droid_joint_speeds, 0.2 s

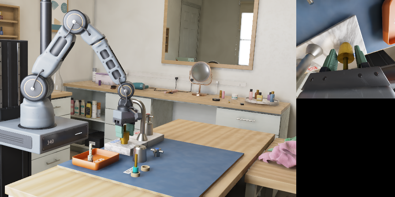R joints -29 24 124 0 32 -136, 386 178 86, 0 0 -100, -27 -96 0, 47. Torso joints 524. Base. Camera 1169 -1075 470, -47 87 -15, 87 48 5

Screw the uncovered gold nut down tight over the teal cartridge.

[0.00, 0.00, 0.00, 0.01, 0.00, -2.03, 0.50, 0.000, 0.000, 0.000, 0.00]
